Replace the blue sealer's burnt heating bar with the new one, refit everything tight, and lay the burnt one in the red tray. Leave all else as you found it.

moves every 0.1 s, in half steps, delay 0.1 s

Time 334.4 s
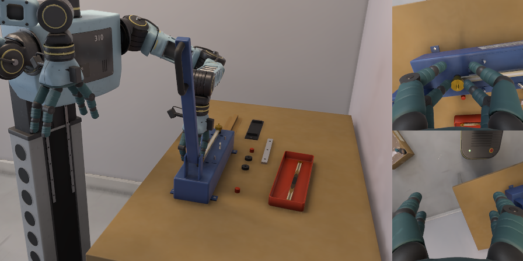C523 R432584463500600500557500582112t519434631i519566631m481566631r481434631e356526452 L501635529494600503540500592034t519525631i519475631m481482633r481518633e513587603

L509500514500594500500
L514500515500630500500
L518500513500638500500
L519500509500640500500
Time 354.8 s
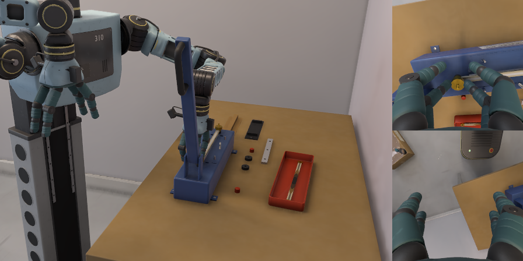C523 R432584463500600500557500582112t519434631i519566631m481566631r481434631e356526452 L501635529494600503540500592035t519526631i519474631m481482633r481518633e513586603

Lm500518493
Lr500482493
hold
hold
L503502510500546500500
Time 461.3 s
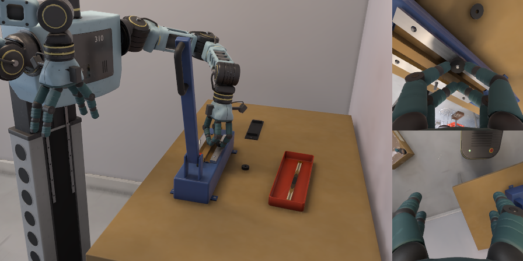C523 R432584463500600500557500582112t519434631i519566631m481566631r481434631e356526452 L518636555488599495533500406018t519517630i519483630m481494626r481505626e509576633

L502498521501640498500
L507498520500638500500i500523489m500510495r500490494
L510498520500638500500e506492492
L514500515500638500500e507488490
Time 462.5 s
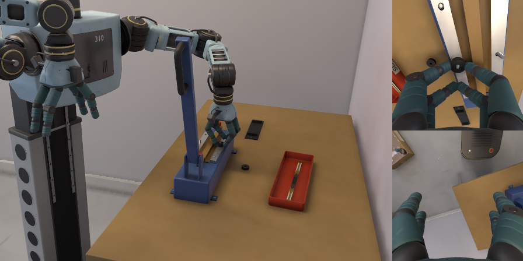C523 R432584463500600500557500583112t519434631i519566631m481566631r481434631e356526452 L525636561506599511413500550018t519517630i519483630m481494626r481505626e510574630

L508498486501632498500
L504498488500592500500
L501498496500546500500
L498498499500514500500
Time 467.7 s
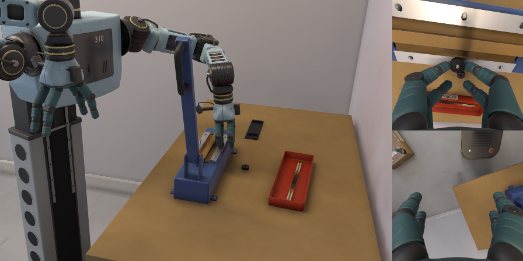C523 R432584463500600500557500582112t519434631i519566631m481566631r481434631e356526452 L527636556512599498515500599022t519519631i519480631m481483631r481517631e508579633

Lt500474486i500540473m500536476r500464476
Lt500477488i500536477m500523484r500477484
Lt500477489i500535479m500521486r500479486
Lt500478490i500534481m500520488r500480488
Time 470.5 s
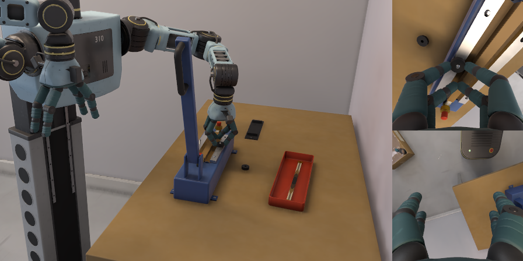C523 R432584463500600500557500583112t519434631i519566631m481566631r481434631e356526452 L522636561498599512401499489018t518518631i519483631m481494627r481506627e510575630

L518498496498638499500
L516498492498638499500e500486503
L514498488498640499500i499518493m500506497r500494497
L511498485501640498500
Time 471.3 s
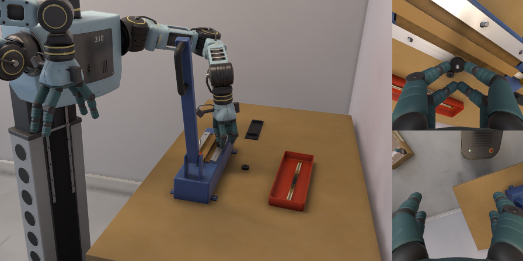C523 R432584463500600500557500582112t519434631i519566631m481566631r481434631e356526452 L527636558512599503478500597018t518517631i519482631m481494627r481506627e510572632

Li499517493
Li499517493
L499496502t500495498i499509497m500502499r500498499
L499492502t500500501i500499500m500501500r500499500
L496490505500474500500t500502500i500498500m500498500r500502500
L495492511500430500500t500504500i500496500m500496500r500504500
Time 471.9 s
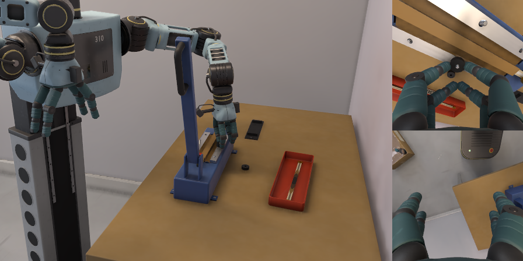C523 R432584463500600500557500582112t519434631i519566631m481566631r481434631e356526452 L527636558512599503479500598020t518518631i519481631m481494627r481507627e510572632

L489496515500390500500t500506499i500495499m500489501r500510501
L487500515500370500500t500504500i500496500m500488503r500512503
L485500514500362500500i500498500m500489503r500511503
L482500511500360500500m500492502r500508502
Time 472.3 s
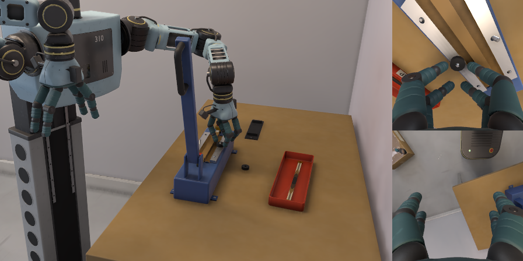C523 R432584463500600500557500583112t519434631i519566631m481566631r481434631e356526452 L526635560509599509431500573030t518523630i519477631m481485629r481515629e510573630

L480498507500360500500
L478500503500362500500m500497501r500503501e500502500
L478498499500362500500
L481498496500362500500
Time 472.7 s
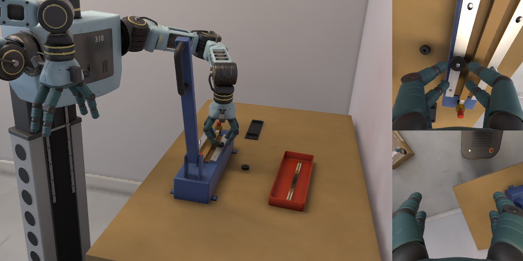C523 R432584463500600500557500582112t519434631i519566631m481566631r481434631e356526452 L522635561499599513400500497031t518524631i519476631m481478631r481522631e510575630

L481498491500360500500m500499500
L484500488500360500500
L488500486500362500500
L492500484500362500500
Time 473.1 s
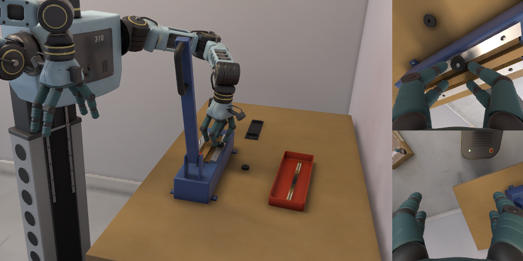C523 R432584463500600500557500582112t519434631i519566631m481566631r481434631e356526452 L519635560490599508436500423031t518524631i519476631m481476631r481524631e510575630

L496500482500362500500
L499498482500360500500e497496508
L503498482500360500500
L507498483500362500500
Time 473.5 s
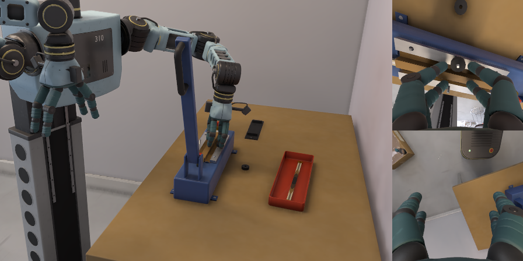C523 R432584463500600500557500582112t519434631i519566631m481566631r481434631e356526452 L518635556488599498515500401031t518524631i519476631m481476631r481524631e509576632

L511500485500362500500
L511500488500362500500
L516498492498360499500
L518498496500360500500
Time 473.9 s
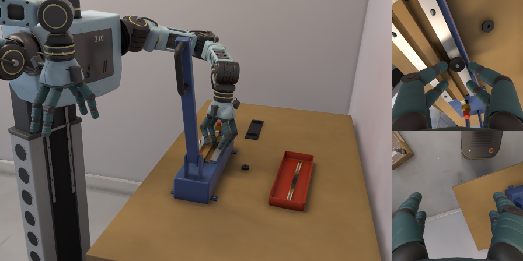C523 R432584463500600500557500582112t519434631i519566631m481566631r481434631e356526452 L520635553493599490584500445031t518524631i519476631m481476631r481524631e508576634

L517498500500362500500
L518500503500362500500
L517500507498362499500e501500498
L515500511498360499500
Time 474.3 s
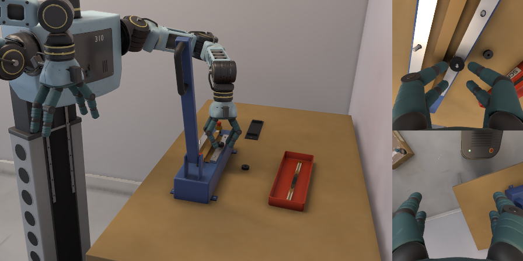C523 R432584463500600500557500582112t519434631i519566631m481566631r481434631e356526452 L524635553503599489596500526031t518524631i519476631m481476631r481524631e508577634

L512500514498360499500
L509504519500360500500
L505506516500386500500
L503504510500432500500
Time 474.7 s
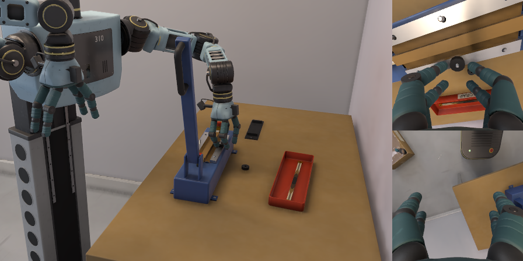C523 R432584463500600500557500582112t519434631i519566631m481566631r481434631e356526452 L527636555511599495544500590031t518524631i519476631m481476631r481524631e508577633

hold
hold
hold
L499498502500500500500
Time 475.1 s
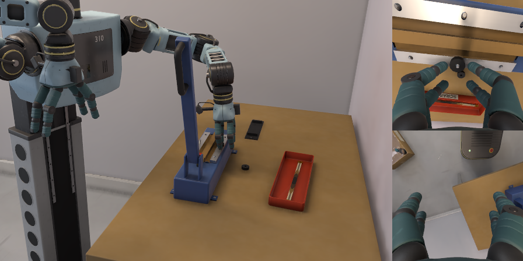C523 R432584463500600500557500582112t519434631i519566631m481566631r481434631e356526452 L527636556512599498516500599031t518524631i519476631m481476631r481524631e508578633

Lt500496500i500505500m500505500r500495500
hold
L496500502t500496500i500505500m500505500r500495500
Lt500496500i500502500m500505500r500495500
Lt500498500i500501500m500502500r500499500
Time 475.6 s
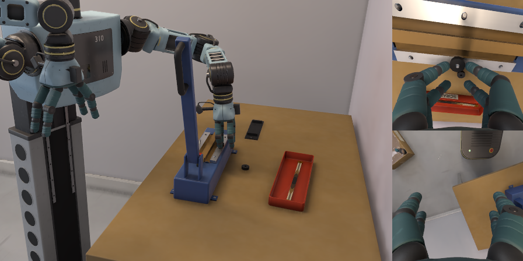C523 R432584463500600500557500582112t519434631i519566631m481566631r481434631e356526452 L527636556512599498515500599023t518519631i519480631m481481631r481519631e508578633

Lt500489496i500519493m500517493r500482493
L497500498499526502500t500479490i500535481m500531482r500468482
L494500491500570500500t500475487i500540475m500534478r500465477
L492498487500610500500t500479490i500535480m500521487r500479486
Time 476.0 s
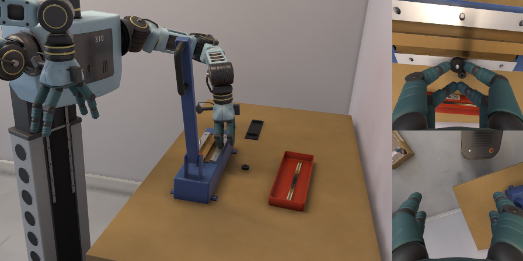C523 R432584463500600500557500582112t519434631i519566631m481566631r481434631e356526452 L527636556512599497523500597018t518516630i519482631m481494626r481505626e508578633

L488498486500630500500i500534482m500520489r500480488
L484498488500638500500t500481492i500532483m500518490r500482489e500488507
L481498491500640500500t500482492i500531484m500517491r500483490e501488506
L479498495500640500500t500483493i500529486m500515492r500484491e502490501
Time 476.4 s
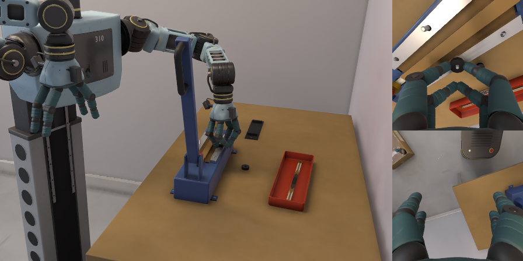C523 R432584463500600500557500582112t519434631i519566631m481566631r481434631e356526452 L525637553507599491579500562017t518516630i519483631m481495626r481505627e508577634

L478498499500638500500i500528486m500514492r500485492
L479498505500638500500t500484494i500527487m500513493r500486492
L479498509500638500500t500485494i500526488r500487493
L481498513500640500500m500512494
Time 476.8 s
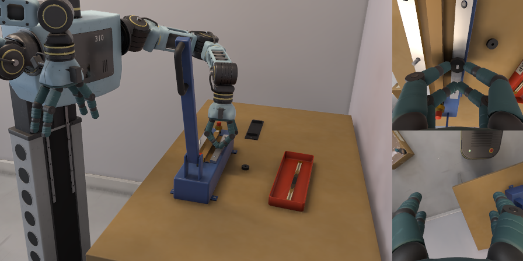C523 R432584463500600500557500582112t519434631i519566631m481566631r481434631e356526452 L521636552496599488596500472018t518517630i519483631m481494627r481505627e508576634

L484498515500640500500i500525489r500488494
L487498518500640500500t500486494i500524489m500511494
L490498520500638500500t500486495m500510495r500489495
L495498521500638500500i500523490
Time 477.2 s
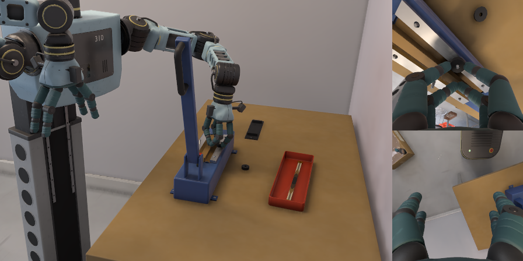C523 R432584463500600500557500582112t519434631i519566631m481566631r481434631e356526452 L518636555489599495542500409018t518517630i519483631m481494627r481505627e509576633

L499498522500638500500
L503498522500638500500t500486495r500490494e507492490
L507498520500640500500t500487495i500521491m500509496r500491495e507490490
L511498518500640500500m500508496
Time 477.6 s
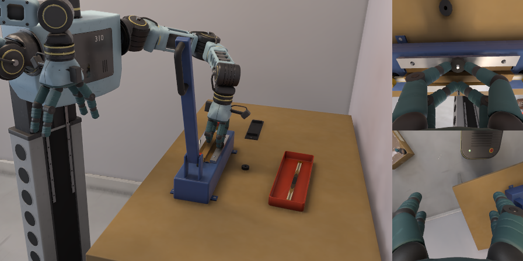C523 R432584463500600500557500582112t519434631i519566631m481566631r481434631e356526452 L518636559488599505461500408018t518517630i519483631m481494627r481505627e509576631

L514498515500640500500t500487496i500520492r500492496
L516498512500638500500
L517498507500638500500
L518498503498638499500t500488496i500519493m500507497
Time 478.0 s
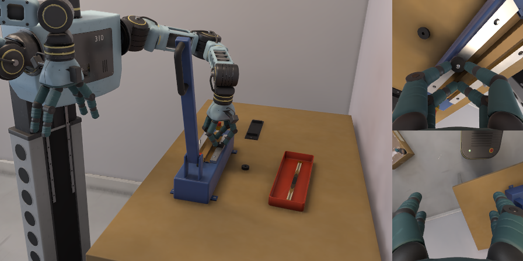C523 R432584463500600500557500583112t519434631i519566631m481566631r481434631e356526452 L521636561496599512405500469018t519517631i519483631m481494627r481506627e510575630

L518498499498640499500t500489496i500518493m500506498r500494497
L518498496500640500500t500490497i500517494m500504498r500495498
L516498492501640498500t499491497i500515494m500503498r500497498
L514498488500640500500i500514495m500503499r500497499
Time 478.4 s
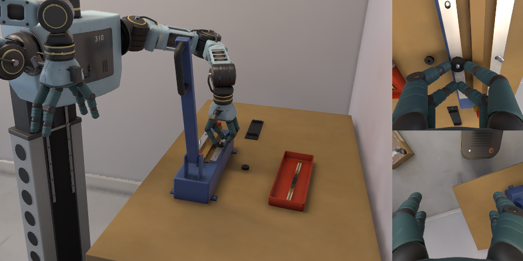C523 R432584463500600500557500583112t519434631i519566631m481566631r481434631e356526452 L525636561506599511413500550018t520517631i519483631m481493627r481506628e510574630

L509498484500640500500t499493497m500502499r500498499
L507498488500614500500i500513495e500486507
L503498492500570500500m500502499r500498499e500490507
L501498498t498491497i501517493m500504498r500496498
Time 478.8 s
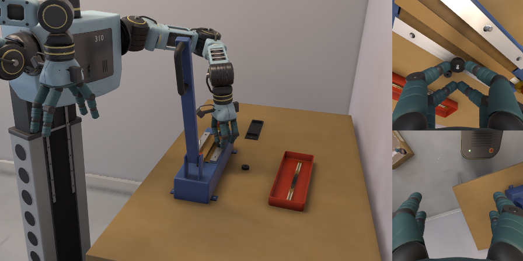C523 R432584463500600500557500582112t519434631i519566631m481566631r481434631e356526452 L526636558511599504472500596019t520518630i519482631m481493628r481506628e510573631

Lt498489497i501519492m500507497r500493497
L505500504498502499500t498488496i501520491m500508496r500491496
Li501520491
Lt499489496i501519492m500507497r500493496
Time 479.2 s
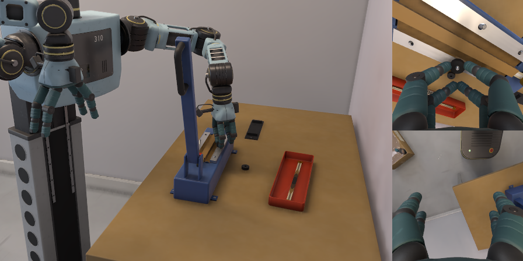C523 R432584462500600500557500582112t519434631i519566631m481566631r481434631e356526452 L526636558512599503479500598018t520517630i519483631m481494627r481506627e510572632

Lt499490497i501518493m500505498r500494497
L500500503500500500500i501518493r500495497
Li502518493
Li502518493
Li502518493
L499500502i502518493
Li502518493
Li502518493
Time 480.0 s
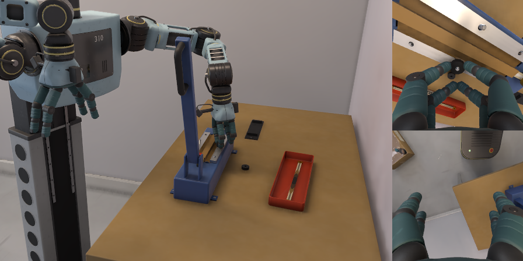C523 R432584463500600500557500582112t519434631i519566631m481566631r481434631e356526452 L526636558512599502479500598018t520517630i519483631m481493627r481506627e510572632

Li502517493
Li503518493
L499500502
Lr500495498
Lm500504498
Lt498491497
Lt499494498i500511496m500502498r500498498
Lt500499500i500502500m500499500r500501500
Lt500502500i500498500m500497500r500503500
Lt500504500i500496500m500495501r500505501
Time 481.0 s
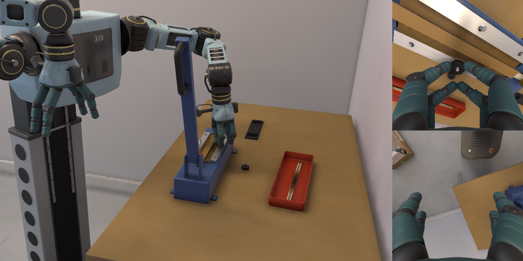C523 R432584463500600500557500582112t519434631i519566631m481566631r481434631e356526452 L526636557512599502479500598019t520517631i519482631m481492627r481507627e510572632

Lt500508500i500493499m500489501r500511501
Lt499508500m500488502r500513502
Lt499504501i500497500m500489503r500512503
Lt499500500
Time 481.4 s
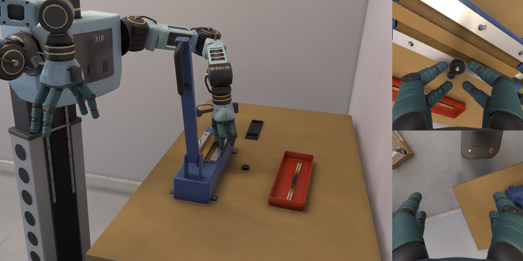C523 R432584463500600500557500582112t519434631i519566631m481566631r481434631e356526452 L526637558512599502479500598033t519525631i519476631m481482629r481518629e510572632

Lm500496501
Lt500499500m500497501
L502494501r500502500
L503482502500498500500
L506470505500486500500
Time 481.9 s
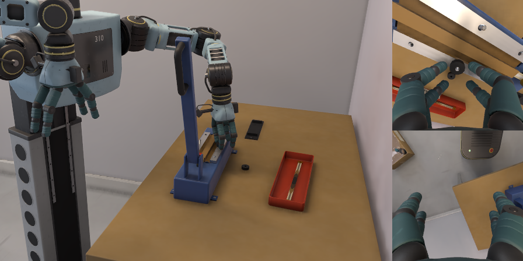C523 R432584463500600500557500582112t519434631i519566631m481566631r481434631e356526452 L526636558512599502479500598033t519524631i519476631m481476631r481523631e510572632

L507462508500464500500
L507464510500436500500
L509468511500406500500
L508472513500386500500
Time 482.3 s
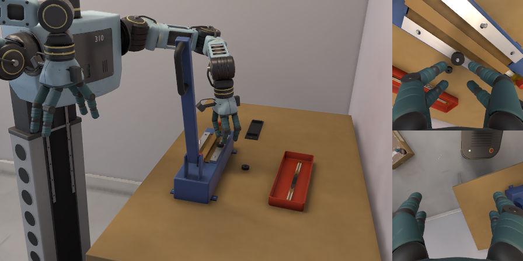C523 R432584463500600500557500582112t519434631i519566631m481566631r481434631e356526452 L527631559511599504461500592032t519524631i519476631m481476631r481525631e510571632

L508476513500374500500
L505478511500368500500
L504480508500366500500
L502482504502366501500
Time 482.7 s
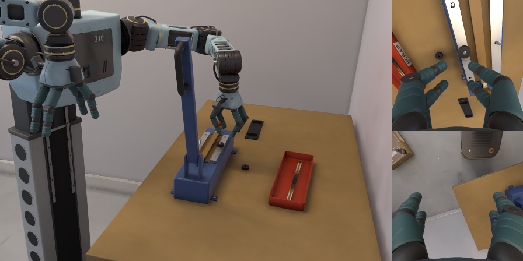C523 R432584463500600500557500582112t519434631i519566631m481566631r481434631e356526452 L529626561505599511410500543032t519524631i519476631m481476631r481525631e511571630

L506486499502366501500e505496489
L506492495500368500500
L509498491501366498500
L510506490500366500500
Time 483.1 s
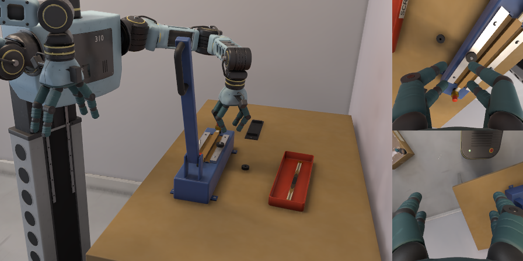C523 R432584463500600500557500582112t519434631i519566631m481566631r481434631e356526452 L530624561495599511407499464032t519524631i519476631m481476631r481525631e512571628

L511512488500366500500
L513516485500368500500
L515520483500368500500
L519520481500366500500
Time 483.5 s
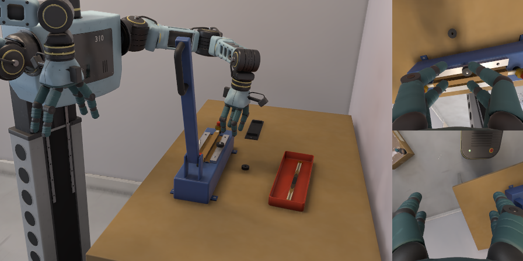C523 R432584463500600500557500582112t519434631i519566631m481566631r481434631e356526452 L532626558488599505462500407032t519524631i519476631m481476631r481525631e512572628

L521520481501366498500
L526520482501366498500
L529522484500368500500
L531526485498372499500e499504502
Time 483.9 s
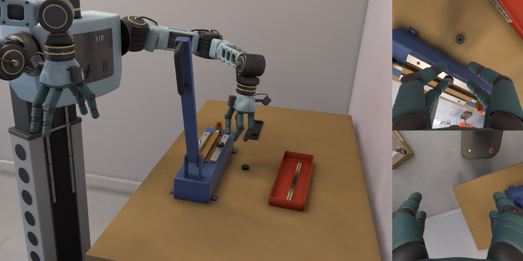C523 R432584463500600500557500582112t519434631i519566631m481566631r481434631e356526452 L536629555488599495542501409032t519524631i519476631m481476631r481525631e511574628

L530534490498382499500
L526552494500402500500
L517578497500436500500
L508592499500466500500
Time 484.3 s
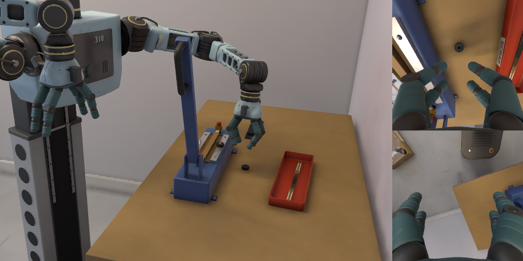C523 R432584463500600500557500582112t519434631i519566631m481566631r481434631e356526452 L541636552494599489591501459032t519524631i519476631m481476631r481525631e511576627

L502582501500486497500
L499558502
L498532503
hold
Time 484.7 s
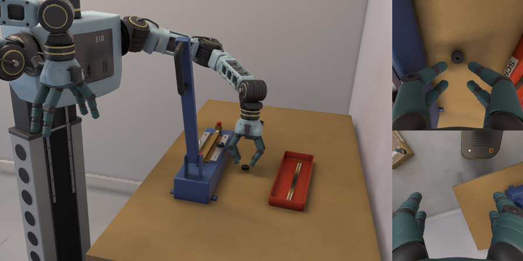C523 R432584463500600500557500582112t519434631i519566631m481566631r481434631e356526452 L543650552497599488597500474032t519524631i519476631m481476631r481525631e511580626

hold
hold
L498506499
L498514499
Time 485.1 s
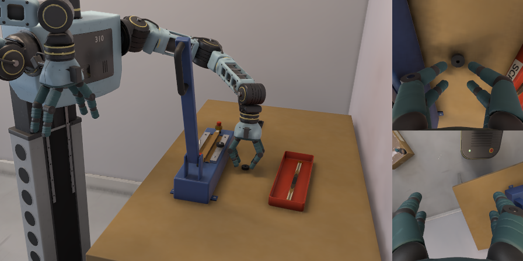C523 R432584463500600500557500582112t519434631i519566631m481566631r481434631e356526452 L543652552497599488597500474032t519524631i519476631m481476631r481525631e511581626

L498522499
L498522499
L497516500
hold
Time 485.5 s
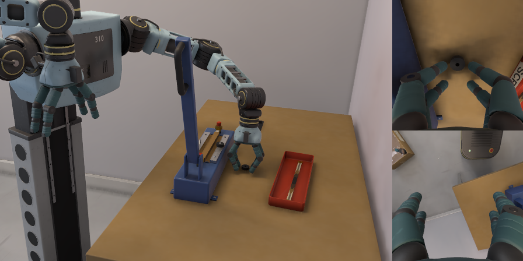C523 R432584463500600500557500582112t519434631i519566631m481566631r481434631e356526452 L543655552497599488597500474032t519524631i519476631m481476631r481525631e510582625

hold
L499498502
hold
Lt500495500i500505500m500506500r500495500
hold
Lt500495500i500505500r500495500
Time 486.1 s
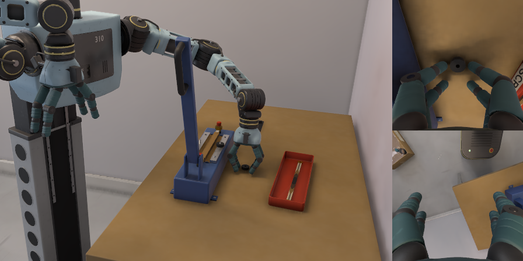C523 R432584463500600500557500582112t519434631i519566631m481566631r481434631e356526452 L543656552497599488597500474032t519524631i519476631m481476631r481525631e510582625

Lt500495500i500505500m500506500r500495500
Lt500495500i500505500r500495500
Lt500499499i500503499m500502499r500499499
Lt500496498i500508497m500505497r500495498
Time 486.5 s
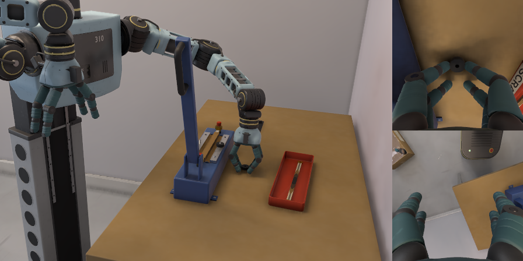C523 R432584463500600500557500582112t519434631i519566631m481566631r481434631e356526452 L543656552497599488597500474021t519518631i519481632m481483631r481518631e510582625

Lt500493497i500513495m500509496r500491496
Lt500491497i500513495m500510496r500490496
Li500513495m500508497r500492497
Lr500496499
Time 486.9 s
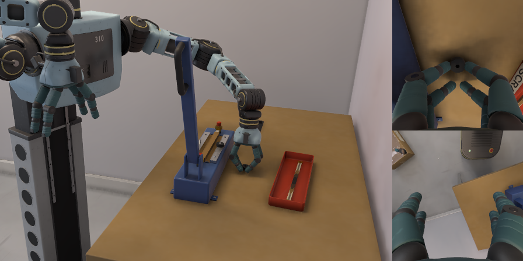C523 R432584463500600500557500582112t519434631i519566631m481566631r481434631e356526452 L543656552497599488597500474019t519518631i519482631m481491628r481510628e510582625

hold
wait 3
L499488502
L499472502
L497444500
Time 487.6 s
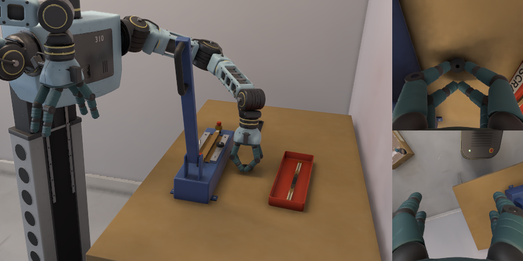C523 R432584463500600500557500582112t519434631i519566631m481566631r481434631e356526452 L543656552497599488597500474019t519517631i519482631m481494627r481508627e510582625

L497418500500498500500
L492394501500488500500
L483384503500472500500
L464390506500444503500
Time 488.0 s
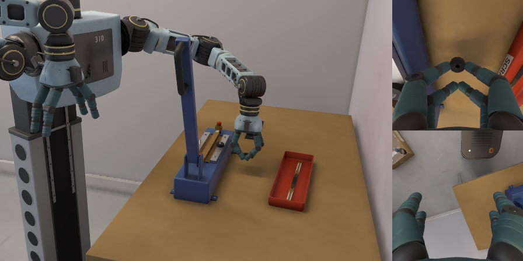C523 R432584463500600500557500582112t519434631i519566631m481566631r481434631e356526452 L542643552498599488597499476019t519517631i519482631m481494627r481508627e511578627

L446406510500416503500
L424432516500394503500
L409458520500380500500e484480538
L398482524499376502500e485484531
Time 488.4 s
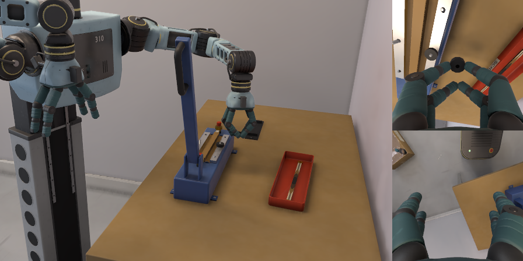C523 R432584463500600500557500582112t519434631i519566631m481566631r481434631e356526452 L534626553503599488598500519019t519517631i519482631m481494627r481508627e509573633

L397500526499378502500
L407520526500390503500
L422532522500406503500
L448536517500436503500
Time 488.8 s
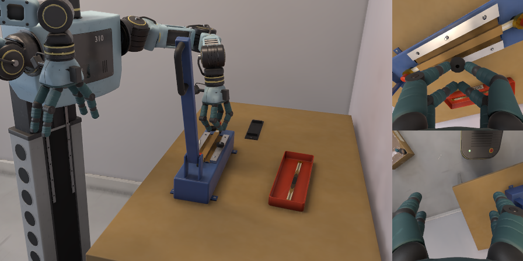C523 R432584463500600500557500582112t519434631i519566631m481566631r481434631e356526452 L518625557511599492561499580019t519517631i519482631m481494627r481508627e507571638

L470532510499464502500
L486520505
hold
hold
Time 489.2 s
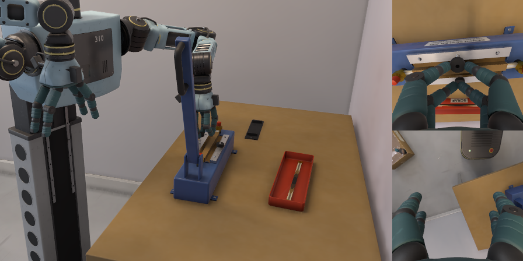C523 R432584463500600500557500582112t519434631i519566631m481566631r481434631e356526452 L511631560512599496535500594019t519517631i519482631m481494627r481508627e506573638

hold
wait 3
L499504502500498500500
L499508502
L499510502
